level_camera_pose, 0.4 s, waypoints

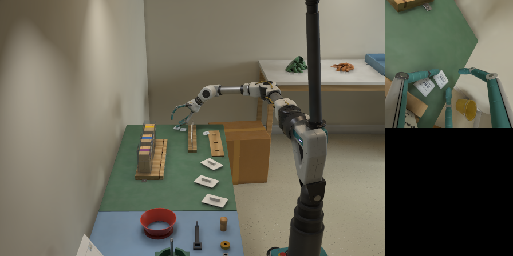R -103 1115 2440, -66 73 16, -15 -34 93, 56, tips 0 -34 199, 30 17 200, -30 17 199. Base. Camera 1156, 0 43 90, 100 0 0
R474779860434573516485466593056t500500500i500500500m500500500 B500500500

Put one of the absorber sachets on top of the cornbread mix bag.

R472784861434573516485465593056m499501501
